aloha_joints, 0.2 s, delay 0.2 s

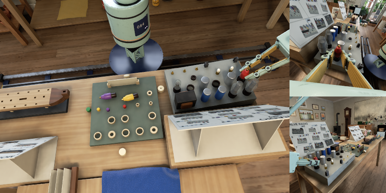R joints -16 63 66 -41 95 143, 868 12 113, -35 -77 -53, -91 41 0, 30. Torso joints 11. Base. Camera 963 -644 880, -39 27 -88, 68 73 -8
[-0.278, 1.102, 1.148, -0.709, 1.664, 2.497, 0.17, 0.011, 0.000, 0.000, 0.000]

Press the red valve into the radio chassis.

[-0.278, 1.102, 1.152, -0.709, 1.658, 2.499, 0.00, 0.011, 0.000, 0.000, 0.000]
